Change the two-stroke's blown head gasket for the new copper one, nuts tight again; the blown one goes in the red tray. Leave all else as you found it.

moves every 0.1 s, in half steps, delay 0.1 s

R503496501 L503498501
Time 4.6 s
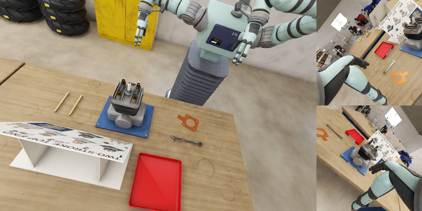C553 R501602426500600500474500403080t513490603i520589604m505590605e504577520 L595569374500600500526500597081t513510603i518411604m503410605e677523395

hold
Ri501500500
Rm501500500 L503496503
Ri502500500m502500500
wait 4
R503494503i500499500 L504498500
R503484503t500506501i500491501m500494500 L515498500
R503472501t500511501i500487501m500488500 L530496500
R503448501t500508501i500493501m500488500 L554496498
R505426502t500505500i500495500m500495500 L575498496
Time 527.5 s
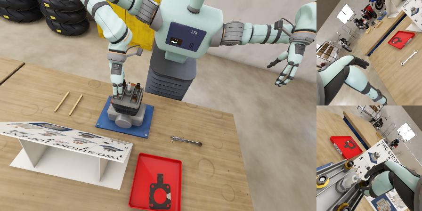C553 R486611341500600501501501400022t512522604i520557605m506556605e439547419 L630569352500600500514500599081t513510603i518411604m503410605e687552419

R499498503500502500500t500503500i500497500m500498501
Rt500505500i500495500m500496501
R499498503500502500500t500505500i500495500m500496500
Rt500504500i500495500m500494500
R499496503500502500500t500504500i500495500m500494500
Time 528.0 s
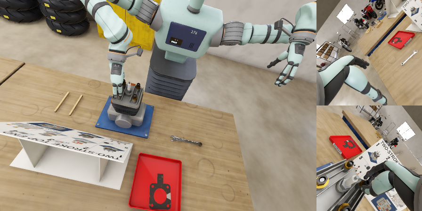C553 R486611341500600501500501400013t512526604i520552605m506552605e439547419 L629569352500600500514500599081t513510603i518411604m503410605e687552419

R499496503500504500500t500504500i500495500m500495500
R501496502500514500500t500499500i500494500m500499500
R501498502502532499500t501504499i499498499m500498499
R501498502504564498500t501508497i498497498m499496497
R499498503506594499500t502511497m499495497
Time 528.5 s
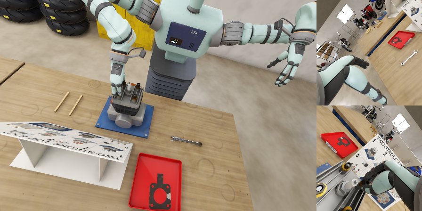C553 R486611341502600503472503404007t512528604i520548606m506548605e442545415 L629569352500600500514500599081t513510603i518411604m503410605e687552419

R498498501504606498500i499495498
R500496500502610499500t502510497e567476433
R499496503501610502500m500497499
R499496503500608504500
R499496503501608506500
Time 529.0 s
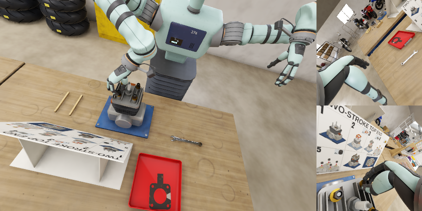C553 R486611341505600502406505466006t512529604i521548605m505547605e456540401 L630569352500600500514500599081t513510603i518411604m503410605e687552419

R501498502501610506500
R501498502501610506500
R499498503502608504500
R498496501502608504500
R498498501503610503500
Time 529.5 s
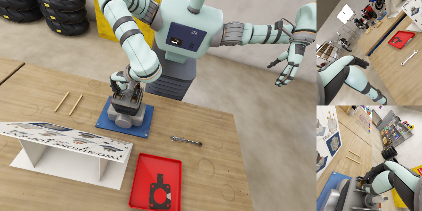C553 R486611341500600500424500565006t512529604i521548605m505548605e471544389 L630569352500600500514500599081t513510603i518411604m503410605e687552419

R499498503505608502500
R499498503505606502500t502510497i498493498m500495498
R498498501507608501500
R497498503508608499500
R497498503507606497500e433560521
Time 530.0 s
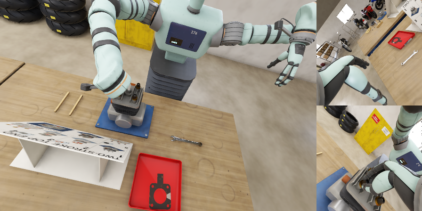C553 R486611341501600506519494598005t513530604i521549606m505548605e471555384 L629569352500600500514500599081t513510603i518411604m503410605e687552419

R497498503505606496500
R498500505501608497500
R498498505498610501500t500509497i498492497
R500498504496610506500
R502498505497610508500
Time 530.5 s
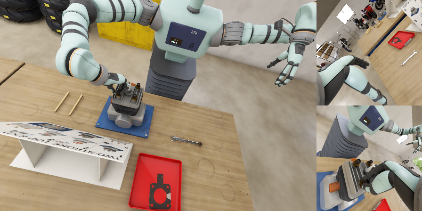C553 R486612341507600503594493533005t513530604i521548606m505547605e447568397 L629569352500600500514500599081t513510603i518411604m503410605e687552419

R502498504499610507500
R501498502501608506500
R501498502500608504500
R501496502499600503500
R503496501498560501500
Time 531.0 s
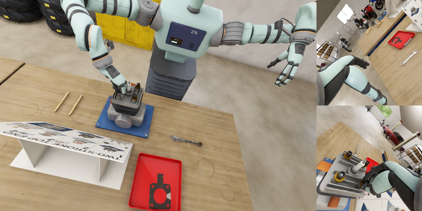C553 R486612341500600501576500435005t513530604i521548606m505547605e433566418 L630569353500600500514500599081t513510603i518411604m503410605e687552419

R503496501497520499500
Rt500508497i498494498m500498499
Rt500508498i498495498
R501496502t500506498i499496498
R501496502500498500500t500502500i500498500m500499500
Rt501500500i501500500m500501500
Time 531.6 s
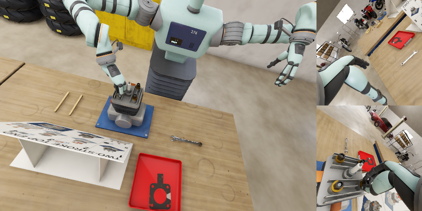C553 R486612341500600500563499423006t512529604i520548605m505547605e432564421 L629569352500600500514500599081t513510603i518411604m503410605e687552419

R501498502500498500500t500499500i500501500
R501498502500494500500t500499500i500502500m500502500
R501496502500484500500t500498500i500503500m500503500
R499498503497468499500t500495500i500507500m500508500
R499500503497436497500t500494500i499507500m500508500
